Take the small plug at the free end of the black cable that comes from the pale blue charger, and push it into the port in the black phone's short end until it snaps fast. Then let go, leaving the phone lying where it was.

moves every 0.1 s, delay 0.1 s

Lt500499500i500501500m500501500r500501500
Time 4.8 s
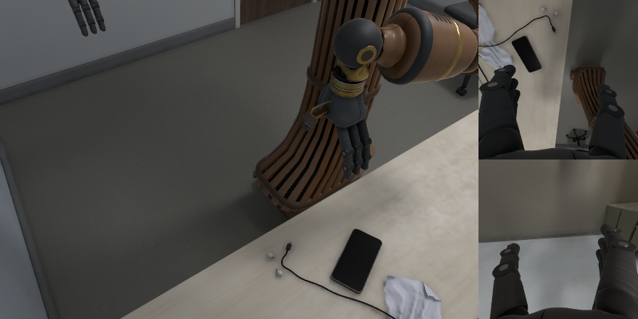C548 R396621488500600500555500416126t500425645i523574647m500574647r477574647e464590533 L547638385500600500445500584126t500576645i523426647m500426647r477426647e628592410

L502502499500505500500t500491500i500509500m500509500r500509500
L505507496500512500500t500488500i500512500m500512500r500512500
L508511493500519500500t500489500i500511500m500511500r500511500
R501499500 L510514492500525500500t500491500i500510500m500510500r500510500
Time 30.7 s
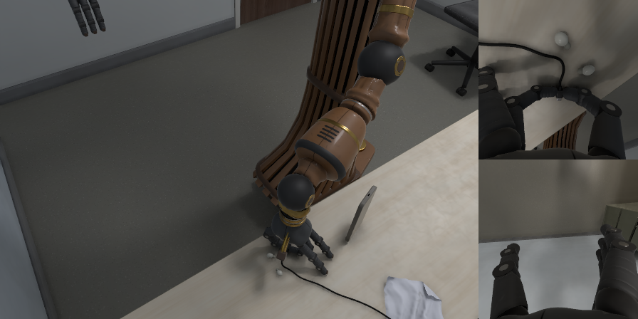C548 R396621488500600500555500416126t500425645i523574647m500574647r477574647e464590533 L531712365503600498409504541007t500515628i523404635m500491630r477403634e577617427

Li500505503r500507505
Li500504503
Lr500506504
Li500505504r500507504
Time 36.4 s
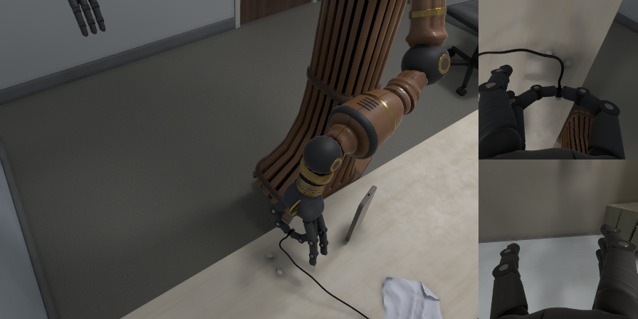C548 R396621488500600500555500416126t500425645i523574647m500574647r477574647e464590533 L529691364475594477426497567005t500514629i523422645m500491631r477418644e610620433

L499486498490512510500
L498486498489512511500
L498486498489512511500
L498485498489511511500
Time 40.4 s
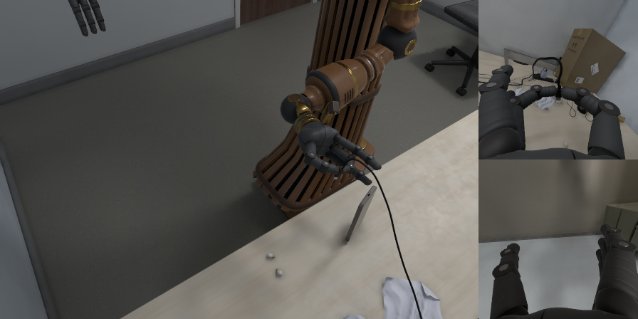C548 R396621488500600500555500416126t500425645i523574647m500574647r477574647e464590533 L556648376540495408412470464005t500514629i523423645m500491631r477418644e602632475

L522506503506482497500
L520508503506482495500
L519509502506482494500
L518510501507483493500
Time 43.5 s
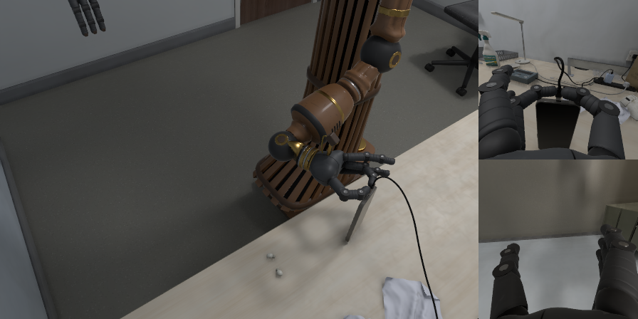C548 R396621488500600500555500416126t500425645i523574647m500574647r477574647e464590533 L574665378581496441441499419005t500514629i523423645m500491631r477418644e589631460

L500501500
hold
L500501501
hold
hold
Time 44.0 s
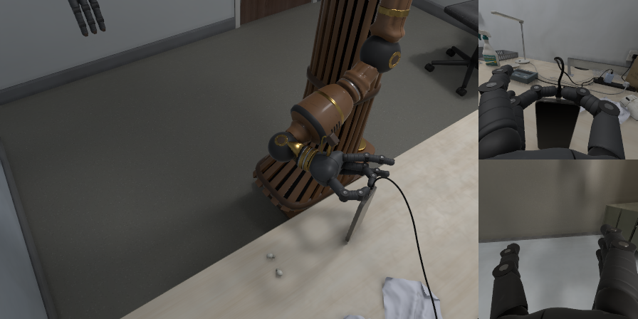C548 R396621488500600500555500416126t500425645i523574647m500574647r477574647e464590533 L574666378581496441441499419005t500514629i523423645m500491631r477418644e589631459

L501501500
hold
hold
hold
L500500501
L500499501
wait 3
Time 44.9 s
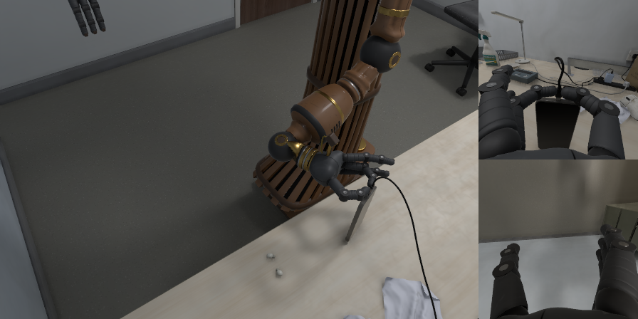C548 R396621488500600500555500416126t500425645i523574647m500574647r477574647e464590533 L574666379581496441441499419005t500514629i523423645m500491631r477418644e589631460

L500499500
hold
L500498500
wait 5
L500501501
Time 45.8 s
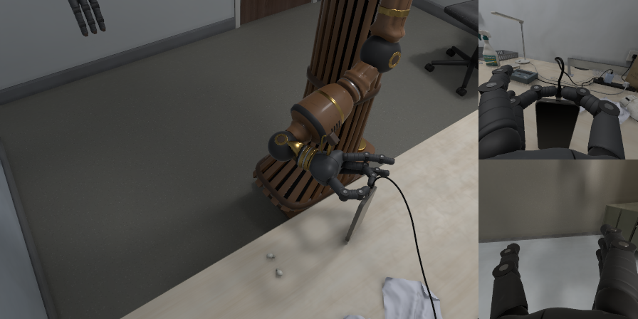C548 R396621488500600500555500416126t500425645i523574647m500574647r477574647e464590533 L574665379581496441441499419005t500514629i523423645m500491631r477418644e589631460

hold
L501501500
L501501500
L500501500
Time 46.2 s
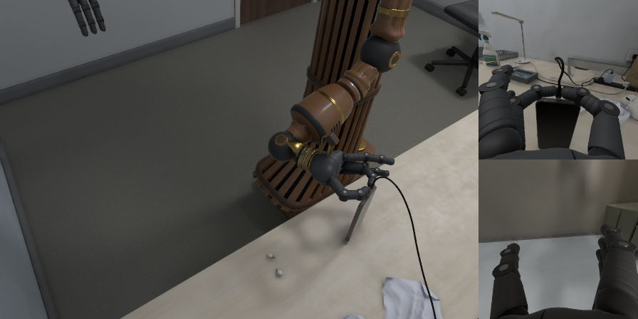C548 R396621488500600500555500416126t500425645i523574647m500574647r477574647e464590533 L574666379581496441441499419005t500514629i523423645m500491631r477418644e589631460

L500502500
hold
L500502500
L500503500
hold
L500500500
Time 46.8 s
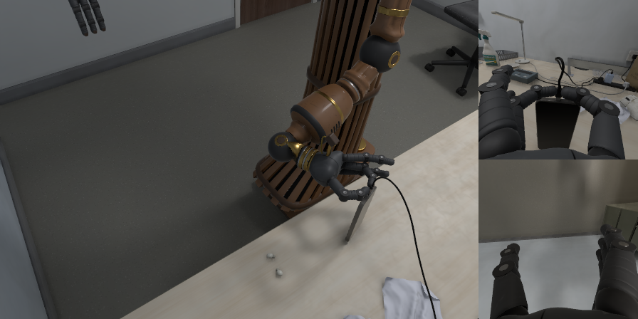C548 R396621488500600500555500416126t500425645i523574647m500574647r477574647e464590533 L574666379581496441441499419005t500514629i523423645m500491631r477418644e588631459

hold
hold
hold
hold
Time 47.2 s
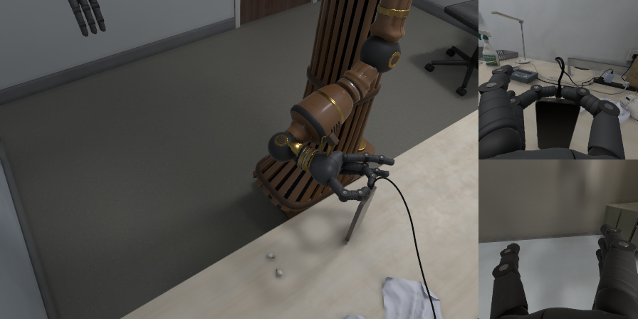C548 R396621488500600500555500416126t500425645i523574647m500574647r477574647e464590533 L574666379581496441441499419005t500514629i523423645m500491631r477418644e589631459

hold
hold
L500499500
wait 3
L500499500
L500498500
hold
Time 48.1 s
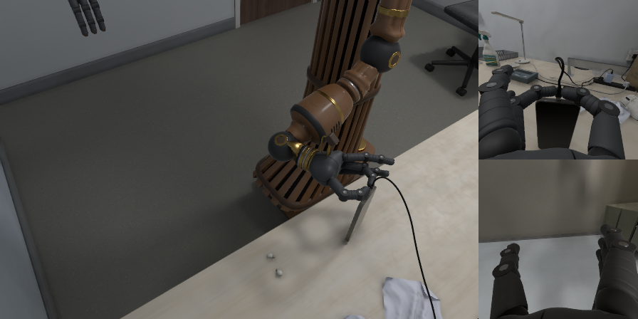C548 R396621488500600500555500416126t500425645i523574647m500574647r477574647e464590533 L574665379581496441441499419005t500514629i523423645m500491631r477418644e589631460

hold
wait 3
L501500500
L501501500
hold
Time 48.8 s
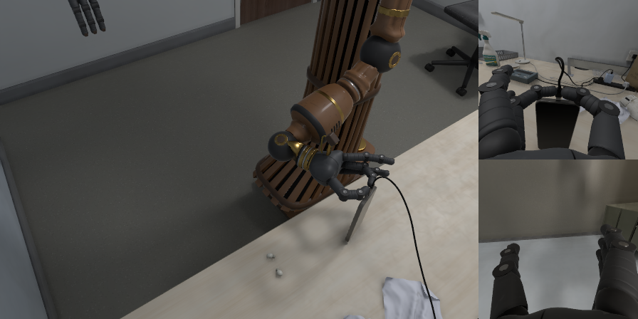C548 R396621488500600500555500416126t500425645i523574647m500574647r477574647e464590533 L574666378581496441441499419005t500514629i523423645m500491631r477418644e589631459

L500501500
hold
L500501500
L500502500
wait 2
L500503500
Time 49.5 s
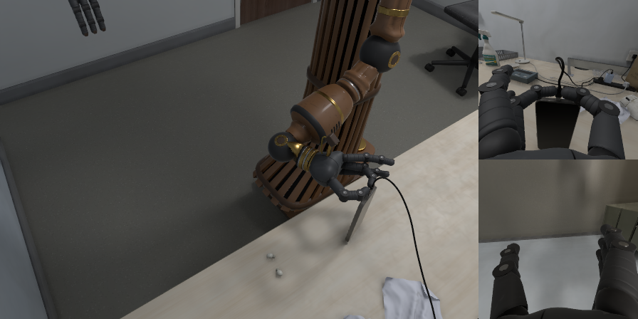C548 R396621488500600500555500416126t500425645i523574647m500574647r477574647e464590533 L574666378581496441441499419005t500514629i523423645m500490631r477418644e588631459

hold
L500500500
hold
hold
hold
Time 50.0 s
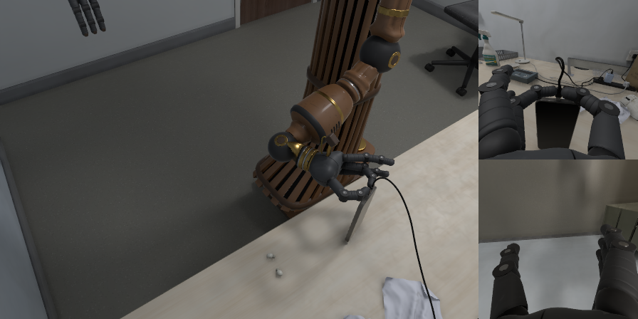C548 R396621488500600500555500416126t500425645i523574647m500574647r477574647e464590533 L574666378581496441441499419005t500514629i523423645m500490631r477418644e589631459

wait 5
L500501500
hold
hold
hold
L500501500500498500500
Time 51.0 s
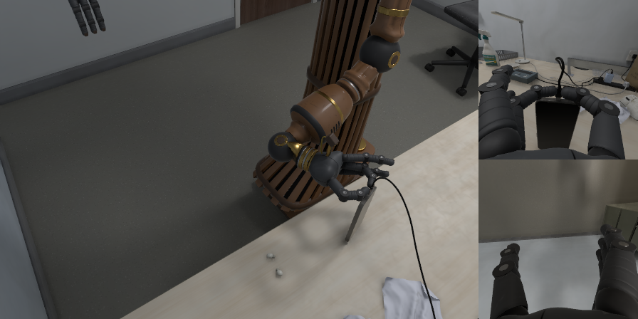C548 R396621488500600500555500416126t500425645i523574647m500574647r477574647e464590533 L574666378581496441441499419005t500514629i523423645m500490631r477418644e588631459

hold
L500501500500497500500
L501501500501497500500
L501501500501497500500
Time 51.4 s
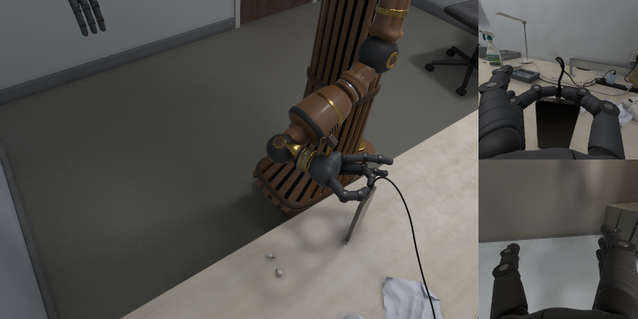C548 R396621488500600500555500416126t500425645i523574647m500574647r477574647e464590533 L574666378583496444444500417005t500514629i523423645m500491631r477418644e587630458

L500501500500497500500
L500501500500497500500
L500501500500498500500
hold
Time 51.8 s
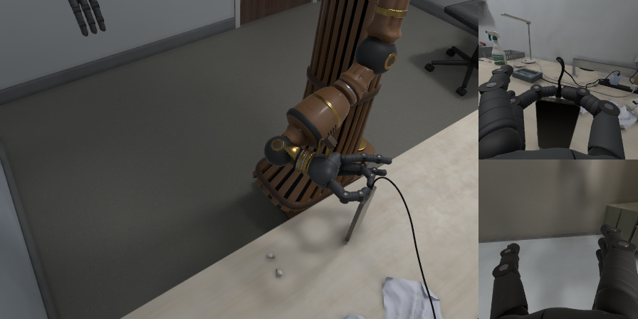C548 R396621488500600500555500416126t500425645i523574647m500574647r477574647e464590533 L574666378585496447447499415005t500513629i523423645m500490631r477418644e585630456

hold
hold
L501501500500501500500
L501501500500503500500
L501501500501505500500
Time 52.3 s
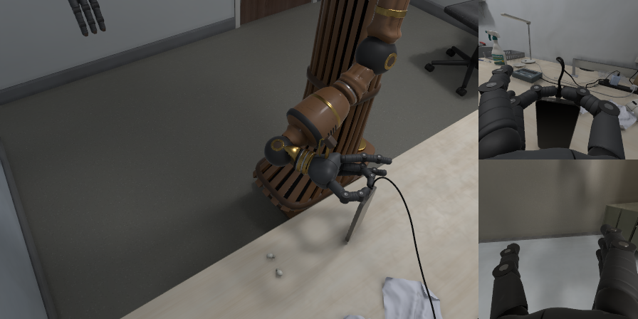C548 R396621488500600500555500416126t500425645i523574647m500574647r477574647e464590533 L574666378583496445445499417005t500514629i523423645m500490631r477418644e586630457

L501501501501505500500
L501501501500504500500
L500501500500503500500
L500501500500502500500
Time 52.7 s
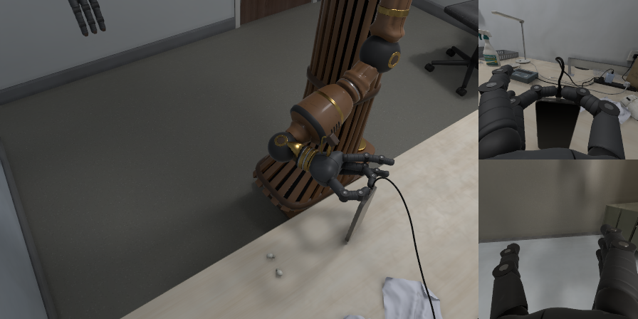C548 R396621488500600500555500416126t500425645i523574647m500574647r477574647e464590533 L574666378580496441441499420005t500514629i523423645m500491631r477418644e589631459

L501501500500502500500
L501501500500503500500
L500501500500503500500
L500501501500503500500
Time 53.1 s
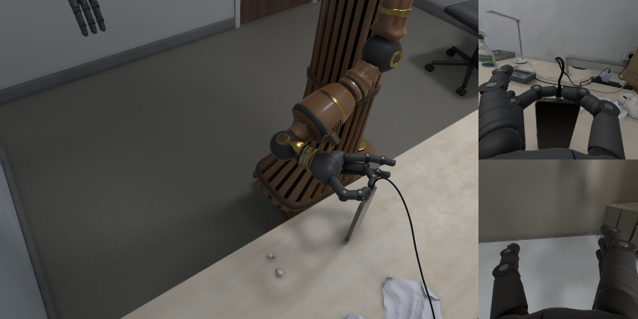C548 R396621488500600500555500416126t500425645i523574647m500574647r477574647e464590533 L574666378578496438438499422005t500514629i523423645m500491631r477418644e590631461

L501501501500503500500
L501501500500503500500
hold
L500501500500501500500
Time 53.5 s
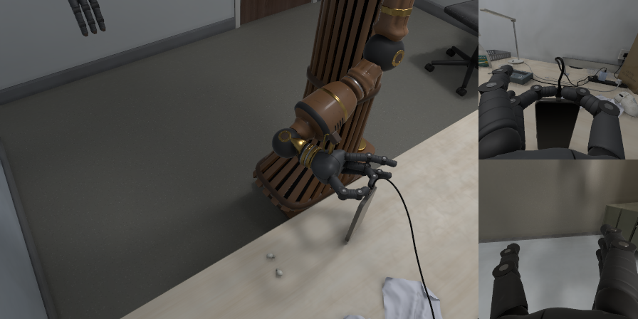C548 R396621488500600500555500416126t500425645i523574647m500574647r477574647e464590533 L574666378576496435435499424005t500514629i523423645m500491631r477418644e592631462

hold
hold
L501499500
L501498500
L500497500500498499500
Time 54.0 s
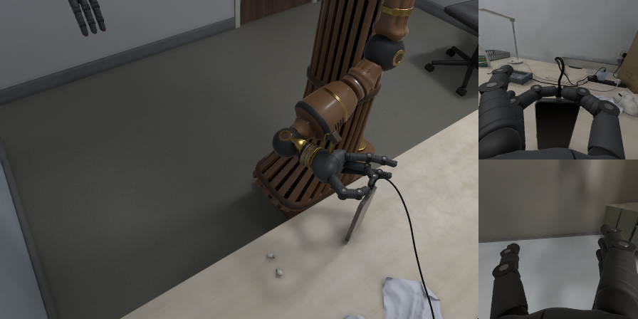C548 R396621488500600500555500416126t500425645i523574647m500574647r477574647e464590533 L574666378575496434434499425005t500514629i523423645m500491631r477418644e593631463

L499497500500496499500
L499498499500497500500
L500500499
hold
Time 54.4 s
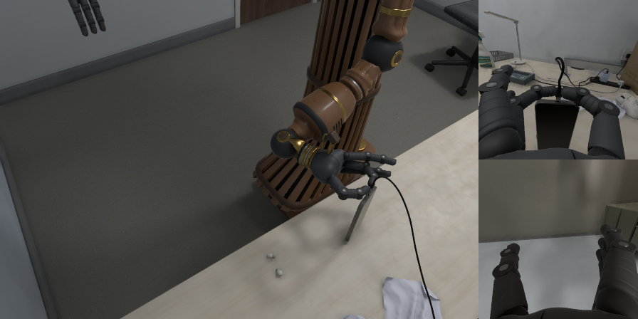C548 R396621488500600500555500416126t500425645i523574647m500574647r477574647e464590533 L574665378578496437437500422005t500514629i523423645m500491631r477418644e591631461

hold
hold
L500500501
L500501502
hold
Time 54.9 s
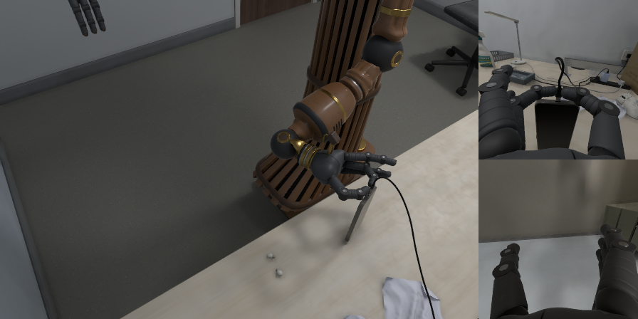C548 R396621488500600500555500416126t500425645i523574647m500574647r477574647e464590533 L574665378578496437437500422005t500514629i523423645m500491631r477418644e591631461

hold
L500500500
hold
hold
L500500500
L500500499
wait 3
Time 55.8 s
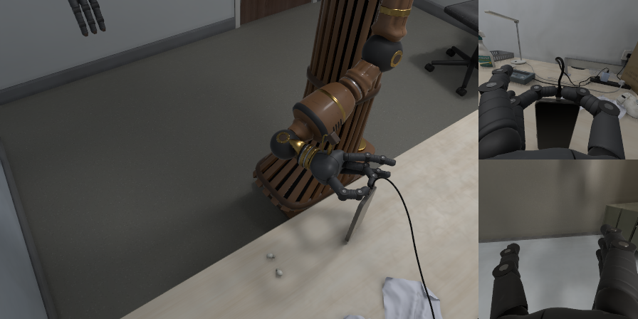C548 R396621488500600500555500416126t500425645i523574647m500574647r477574647e464590533 L574666378578496437437500422005t500514629i523423645m500491631r477418644e591631461

L500500500
hold
L500501500
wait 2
L500501500
L500502500
hold
L500503500
hold
L501503500
L501504500
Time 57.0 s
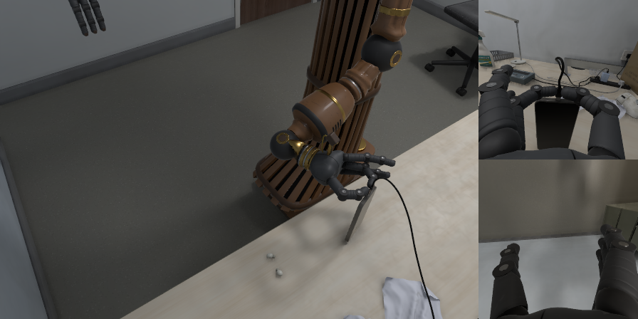C548 R396621488500600500555500416126t500425645i523574647m500574647r477574647e464590533 L574666378578496437437499422005t500514629i523423645m500491631r477418644e590631461

hold
L500500499
L500500500
hold
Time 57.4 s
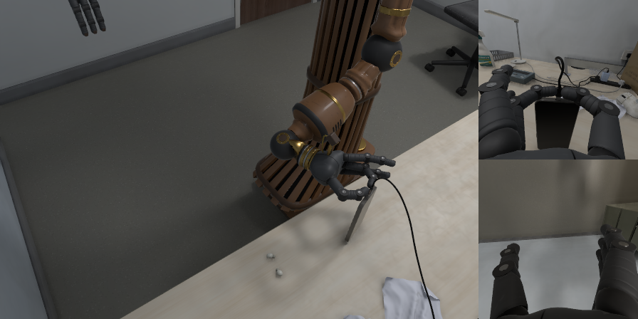C548 R396621488500600500555500416126t500425645i523574647m500574647r477574647e464590533 L574666378578496437437500422005t500514629i523423645m500491631r477418644e590631461

hold
hold
hold
L500499500
L501498500
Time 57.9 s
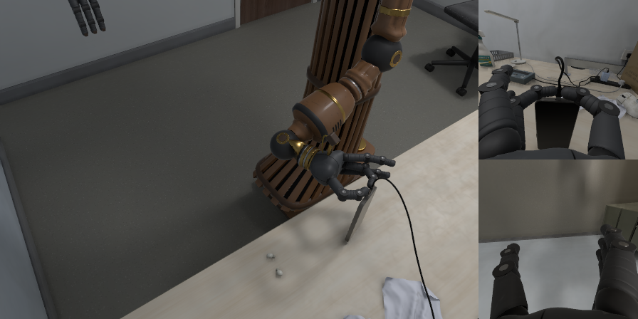C548 R396621488500600500555500416126t500425645i523574647m500574647r477574647e464590533 L574666378578496437437500422005t500514629i523423645m500491631r477418644e590631461

L501498500498500502500
L501499501496500503500
L501499501495500504500
L501500501495500504500
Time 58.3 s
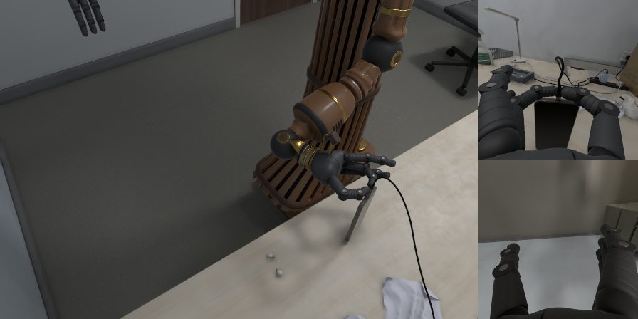C548 R396621488500600500555500416126t500425645i523574647m500574647r477574647e464590533 L574666378578496437437493422005t500514629i523423645m500491631r477418644e591631461

hold
L500501501499499501500
hold
L500501500500500500500
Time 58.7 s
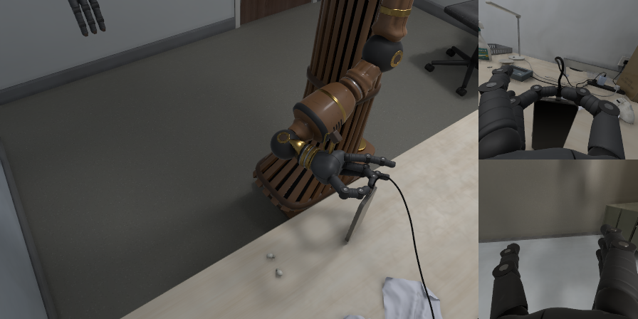C548 R396621488500600500555500416126t500425645i523574647m500574647r477574647e464590533 L574666379578496438438490422005t500514629i523423645m500491631r477418644e590631461

hold
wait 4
L500501500
hold
hold
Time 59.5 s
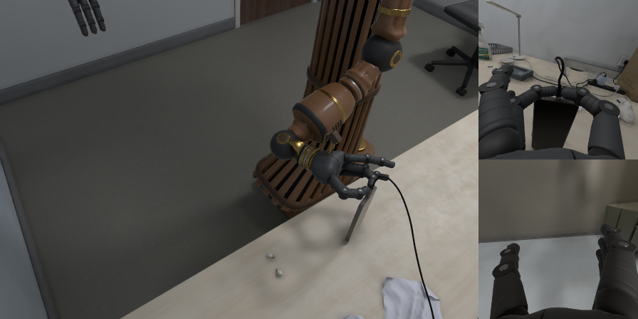C548 R396621488500600500555500416126t500425645i523574647m500574647r477574647e464590533 L574666379578496438438490422005t500514629i523423645m500491631r477418644e590631461

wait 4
L501500501
hold
hold
L501501501
hold
hold
hold
L501502500
hold
hold
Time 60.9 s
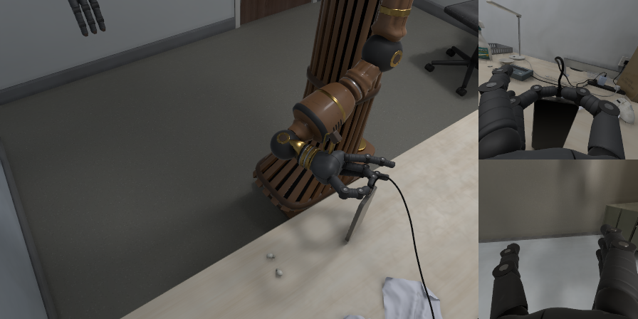C548 R396621488500600500555500416126t500425645i523574647m500574647r477574647e464590533 L574666379578496438438489422005t500514629i523423645m500491631r477418644e590631461

hold
hold
L501501501
L501500501
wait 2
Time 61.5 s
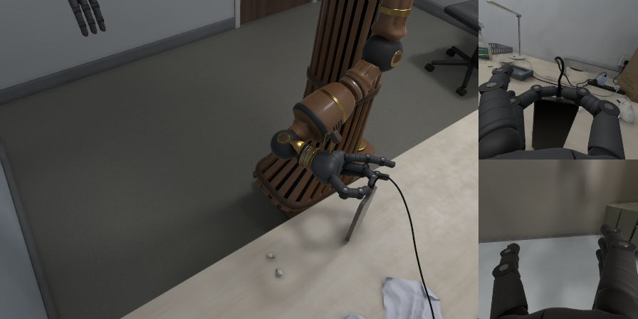C548 R396621488500600500555500416126t500425645i523574647m500574647r477574647e464590533 L574666379578496438438490422005t500514629i523423645m500491631r477418644e591631461

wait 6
L500499501
Lt500485490m500522485r500501500
hold
hold
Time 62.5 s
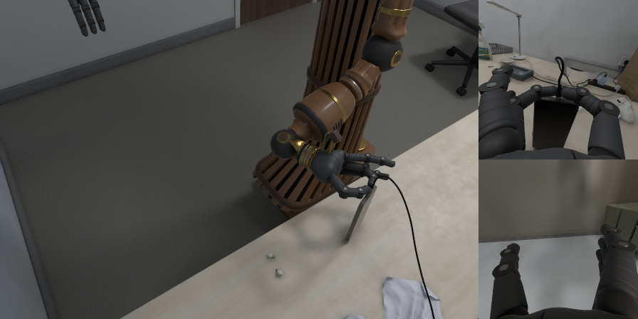C548 R396621488500600500555500416126t500425645i523574647m500574647r477574647e464590533 L574666379578496438438490422005t500513629i523423645m500491631r477419644e591631462

Lr500503501
hold
hold
L501500500
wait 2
L500501500
hold
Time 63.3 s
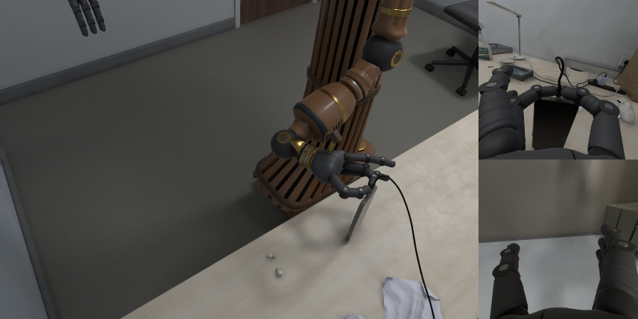C548 R396621488500600500555500416126t500425645i523574647m500574647r477574647e464590533 L574666379578496438438490422005t500513629i523423645m500491631r477422645e591631461

L500502500
hold
hold
L500502500
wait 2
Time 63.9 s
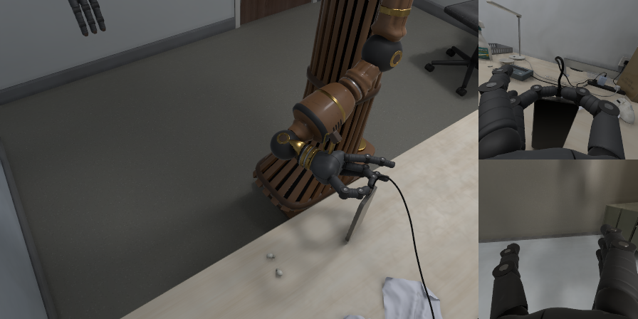C548 R396621488500600500555500416126t500425645i523574647m500574647r477574647e464590533 L574666379578496438438489422005t500513629i523423645m500491631r477422645e590631461

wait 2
L500502500501500499500
L500503499502500498500
L500503499503500498500
L500502499504500498500
L500502499504500498500
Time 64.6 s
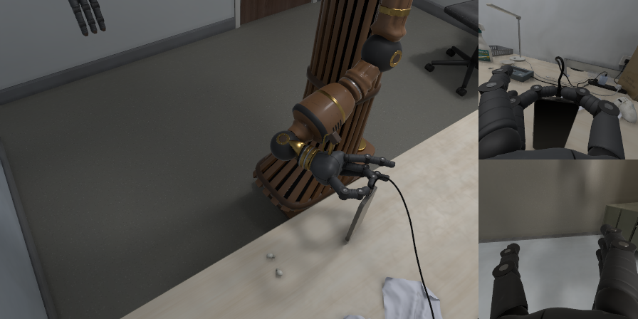C548 R396621488500600500555500416126t500425645i523574647m500574647r477574647e464590533 L574666379578496438438494422005t500513629i523423645m500491631r477422645e590631461

L500503500503500498500
L500503500503500498500
L500503500503500498500
hold
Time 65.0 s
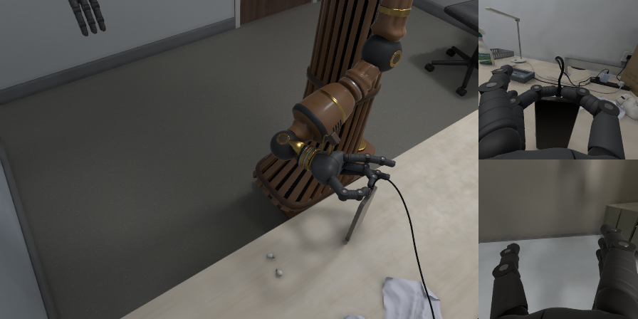C548 R396621488500600500555500416126t500425645i523574647m500574647r477574647e464590533 L574666379578496438438498422005t500513629i523423645m500491631r477422645e590631461

hold
hold
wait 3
L501504500
hold
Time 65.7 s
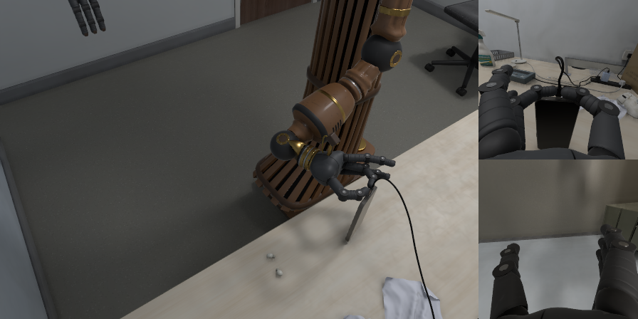C548 R396621488500600500555500416126t500425645i523574647m500574647r477574647e464590533 L574667378578496438438499422005t500513629i523423645m500491631r477422645e590631461

L500504500
hold
L500504500
hold
hold
L501505500
hold
hold
L500505500
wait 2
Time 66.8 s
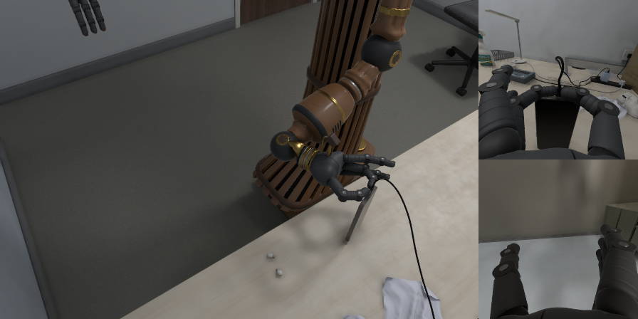C548 R396621489500600500555500416126t500425645i523574647m500574647r477574647e464590533 L574667379578496438438499422005t500513629i523423645m500491632r477422645e590631461

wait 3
L500506500
hold
L501506500
hold
hold
L500506500
hold
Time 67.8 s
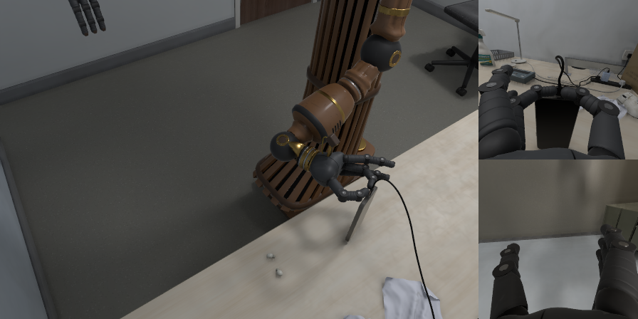C548 R396621489500600500555500416126t500425645i523574647m500574647r477574647e464590533 L574668379578496438438499422005t500513629i523423645m500491632r477422645e589631460

hold
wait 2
L501502500
hold
L501501500
